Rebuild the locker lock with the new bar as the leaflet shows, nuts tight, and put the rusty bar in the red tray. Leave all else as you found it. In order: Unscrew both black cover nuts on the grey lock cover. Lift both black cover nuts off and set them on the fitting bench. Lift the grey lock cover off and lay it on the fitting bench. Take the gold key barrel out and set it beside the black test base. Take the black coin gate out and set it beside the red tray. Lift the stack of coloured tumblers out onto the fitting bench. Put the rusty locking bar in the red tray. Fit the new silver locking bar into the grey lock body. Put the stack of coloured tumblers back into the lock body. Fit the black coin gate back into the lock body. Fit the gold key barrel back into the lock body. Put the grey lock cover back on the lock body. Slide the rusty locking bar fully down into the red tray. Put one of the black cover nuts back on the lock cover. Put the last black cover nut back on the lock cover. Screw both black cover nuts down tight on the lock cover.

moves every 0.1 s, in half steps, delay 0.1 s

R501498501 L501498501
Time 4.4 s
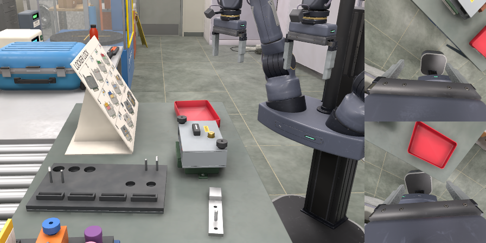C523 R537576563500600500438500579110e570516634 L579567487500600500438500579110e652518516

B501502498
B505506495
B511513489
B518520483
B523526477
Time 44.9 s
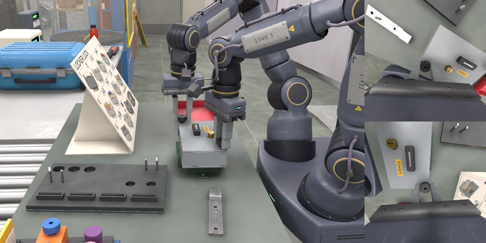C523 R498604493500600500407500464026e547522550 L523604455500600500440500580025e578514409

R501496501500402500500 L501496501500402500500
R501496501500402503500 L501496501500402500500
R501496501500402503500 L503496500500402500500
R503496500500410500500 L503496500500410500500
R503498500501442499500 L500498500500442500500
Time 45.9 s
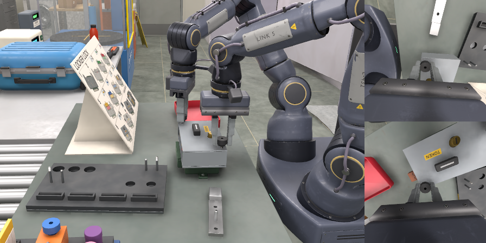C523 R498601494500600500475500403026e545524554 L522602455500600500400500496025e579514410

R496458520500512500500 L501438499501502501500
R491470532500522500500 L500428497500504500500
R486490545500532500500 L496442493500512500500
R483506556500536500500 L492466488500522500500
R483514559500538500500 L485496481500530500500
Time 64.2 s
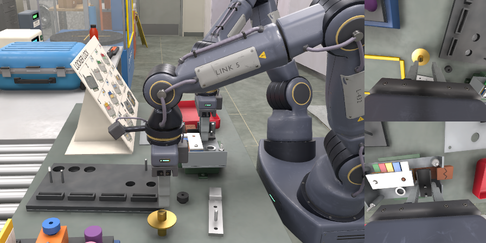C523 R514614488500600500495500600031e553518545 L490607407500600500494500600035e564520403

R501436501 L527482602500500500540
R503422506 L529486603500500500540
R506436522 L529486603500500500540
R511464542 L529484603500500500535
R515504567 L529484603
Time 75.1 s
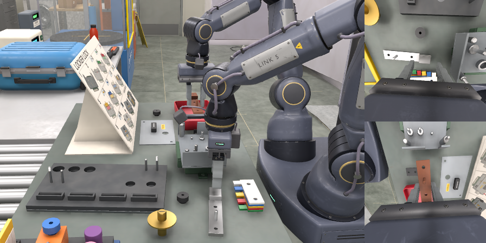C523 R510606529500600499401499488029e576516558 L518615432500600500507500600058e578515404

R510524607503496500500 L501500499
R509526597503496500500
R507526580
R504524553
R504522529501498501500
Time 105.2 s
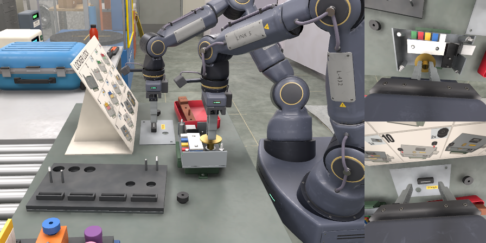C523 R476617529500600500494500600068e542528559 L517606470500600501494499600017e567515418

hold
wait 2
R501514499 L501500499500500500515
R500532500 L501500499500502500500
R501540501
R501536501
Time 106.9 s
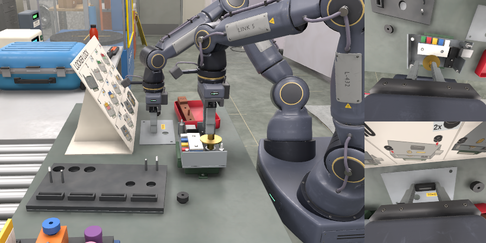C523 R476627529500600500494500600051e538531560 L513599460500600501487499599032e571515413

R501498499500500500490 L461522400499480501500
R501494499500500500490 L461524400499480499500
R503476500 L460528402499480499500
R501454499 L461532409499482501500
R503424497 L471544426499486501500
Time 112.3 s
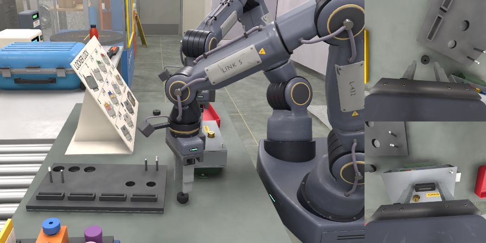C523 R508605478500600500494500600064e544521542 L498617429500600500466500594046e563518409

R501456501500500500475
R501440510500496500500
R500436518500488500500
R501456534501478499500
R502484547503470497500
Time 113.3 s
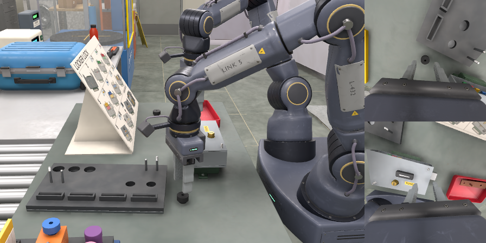C523 R507596497502600505454497589039e555519553 L498617429500600500466500594046e563518408

R498514561504460496500
R498514561506460497500
R500514562506460497500
R500514562506460497500
R498514561506460497500
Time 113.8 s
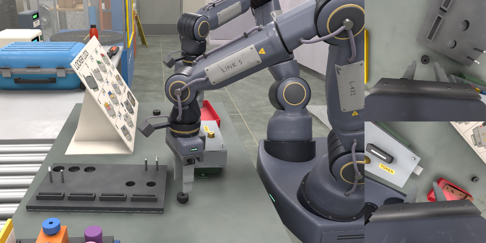C523 R506600513503599510425495567039e561519557 L498617429500600500466500594046e563518408

R498514561504460496500
R498514561504460496500
R500514562504462499500
R498514561504462499500
R497514559504462496500
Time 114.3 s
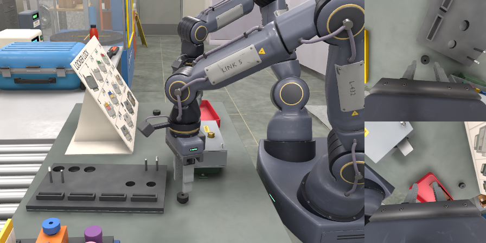C523 R506604528501599514407496537039e567518559 L498617429500600500466500594046e563518409

R498514561504460496500
R500514562506460497500
R498512561506460497500
R497514559506460497500
R497514559504462499500
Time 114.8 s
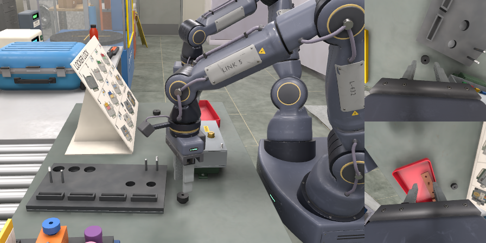C523 R505608544498598518400498501039e572517560 L498617429500600500466500594046e563518409

R499516552503464497500
R500518548504468496500
R500522533504478499500
R500522518503488500500
R500514508
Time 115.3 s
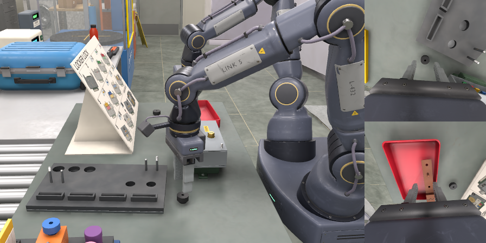C523 R504613555496598520403500478039e573518560 L498617429500600500465500594046e563518409

R501504501500498500500
R501500499
hold
hold
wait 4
R493494517500500500509
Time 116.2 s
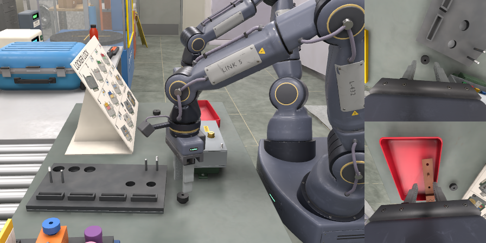C523 R504614555496598520403501477039e573518561 L498617429500600500466500594046e563518409

R485492537
R476488557
R474488564
R477488555501498501500
R485490540
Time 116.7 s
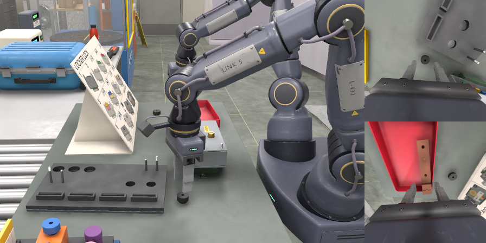C523 R499612568496598520403501476048e571519562 L498617429500600500466500594046e563518409

R493494519
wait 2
R501498499
R500500500
R500512503
R501524507
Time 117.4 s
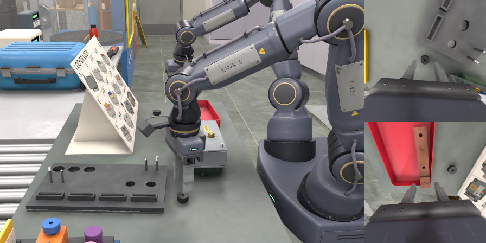C523 R497612571495598521403500476048e570519563 L498617429500600500466500594046e563518409

R501526507
R501522504
R500516503
R501512501
R501506501
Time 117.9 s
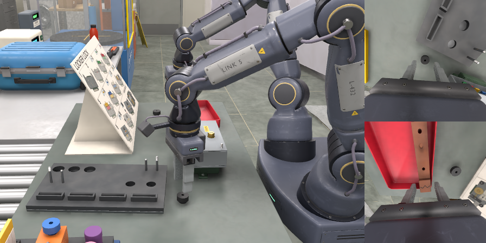C523 R497618572495598520403500476048e567520564 L498617429500600500466500594046e563518409

R503500500501500501460
R501498499500500500460
R501498499500500500460
hold
R503498500500500500466
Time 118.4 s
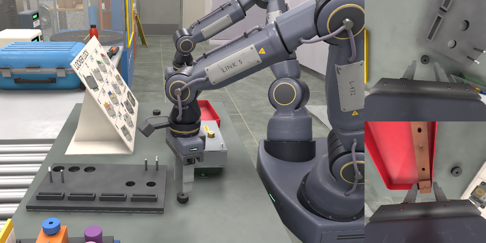C523 R497618572495598521403500476030e567520564 L498617429500600500466500594046e563518409

hold
hold
R501498499
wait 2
R503498497
R510492496500502500500
R519486494497504500500
R533488489496506501500
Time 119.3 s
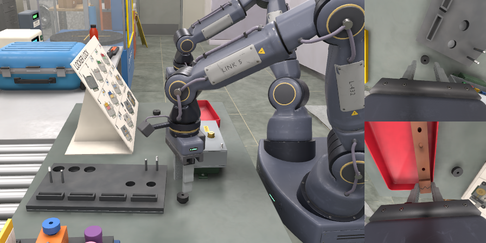C523 R499617572496598520403500477029e569520563 L498617429500600500466500594046e563518409

R543498485494508500500
R548504484490510498500
R545510487486510496500
R529518493480506496500
R513524499478502496500
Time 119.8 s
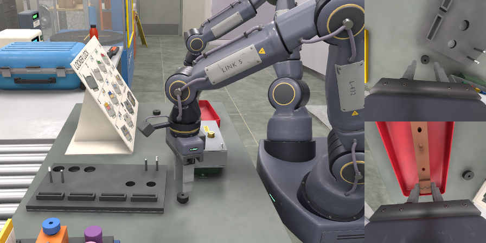C523 R509620569498599511401500484029e575518561 L499617429500600500466500594046e563518409

R504520502480500496500
R501514501486500499500
hold
hold
hold
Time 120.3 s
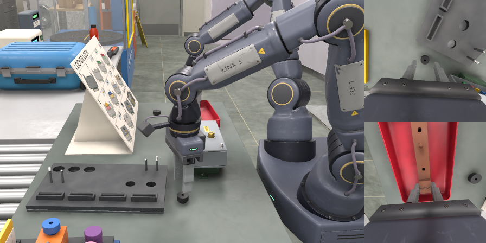C523 R509623569499600500401499485029e572519563 L498617429500600500466500594046e563518409

hold
R503500500 L503516500
R503504500500500500500 L503532500499500501500
R503506500 L501540499
R501506499 L501536499
L501530499
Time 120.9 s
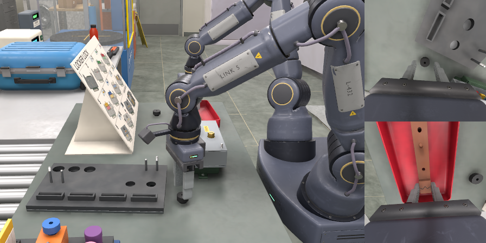C523 R509625569499600501401500485029e572519563 L498623429500600499465501594046e559520409

R501502499500500500515 L501520499
L503510500
L503502500500500500460
L501500501500500500460
L500498500500500500460
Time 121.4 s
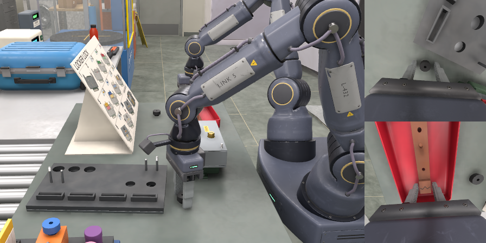C523 R509625569499600501401500485044e571519564 L499627429500600499465501594046e557520410

hold
hold
L503498500501500501468
R501496499
R501478499 L501500499500500500500
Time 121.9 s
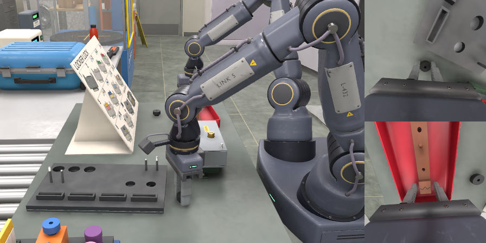C523 R509625569500600501401500485044e571519563 L498627429499600500465500594026e558520410

R499458499 L501496499
R486438496501496501500 L503478500500498500500
R468430491500490500500 L507458505500494500500
R441446486500480500500 L514444512500484500500
R415470480500472500500e440526532 L520440519500472500500
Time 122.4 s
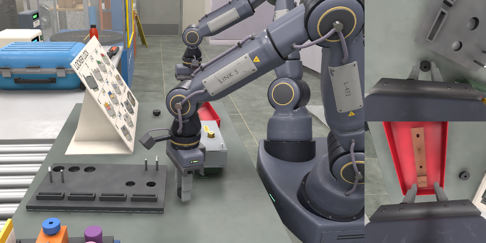C523 R504613568499600501402500480044e573518562 L499622430500600500462500593026e562518410

R401488476499470499500 L524446527500464500500
R401496476499470499500 L528454531500462500500
R413510479500472500500 L530458530500460500500
R433526482499478501500 L531458529501460499500
R461532489500488503500 L531458529501460499500
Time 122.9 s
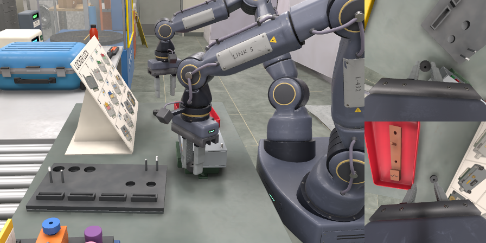C523 R480612563501600500410501455044e552528570 L506609437499600499434500575026e572515410

R483528496501494501500 L530458530500462500500
R499516499 L530458530500462500500
L530458530500462500500
L528458528500460500500
L528458528501460501500
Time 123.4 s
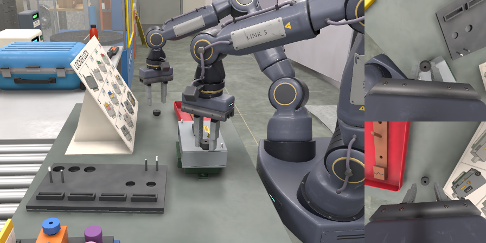C523 R476617562500600500413500452044e549530570 L514597445500600499411500545026e579514409

L528458531501460501500
R501498499 L528460528501462499500
L528464528501462499500
L526474525500466500500
L522498521500472500500
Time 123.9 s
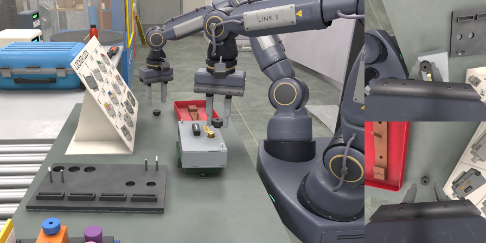C523 R476617562500600500412500452044e549530570 L520588452500600500401500515026e583513409

L515526514500480500500
L508550506500490500500
L504558502
L503552500
L503538500
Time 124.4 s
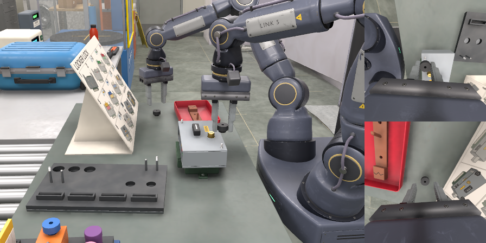C523 R476617562500600500412500452044e549530570 L522599455500600499400500503026e581513411

L503522497
hold
hold
hold
hold
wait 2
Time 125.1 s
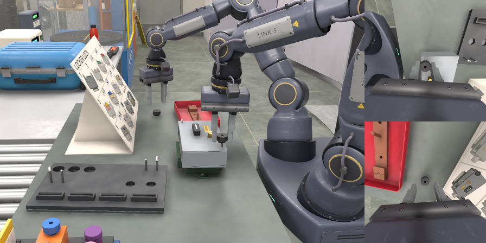C523 R476617562500600500412500452044e549530570 L522601455500600500400500503026e580513411

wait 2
R501500499500494500500
R501502499500486500500
R503506500499478501500
R503510500499474501500
R503514500500474500500
R501518499500478500500
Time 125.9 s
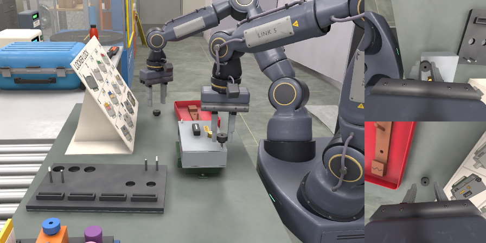C523 R476619562500600499422499438044e549531572 L522601455500600500400500503026e580513411

R501528499500486500500
R503536500500494500500
R503532500
R503522500
R501510499
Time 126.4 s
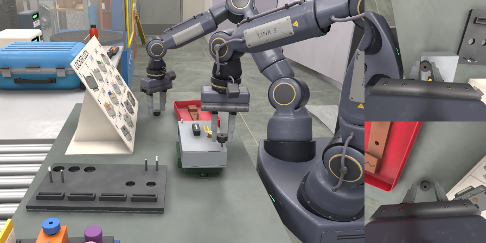C523 R476627562500600499427500431044e546534573 L522601455500600500400500503026e580513411

R501502499501500501460
R501498499501500501460
R501496499500500500460
hold
R501498499500500500460
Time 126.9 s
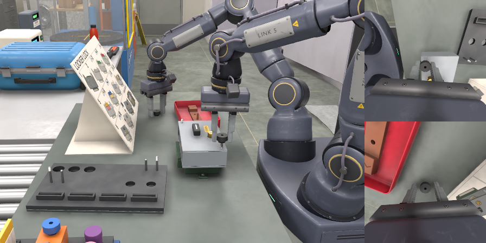C523 R476627562500600500427500431027e546534573 L522601455500600500400500503026e580513411

R501498499500500500473
hold
hold
R501496499
R503478497
R505456493
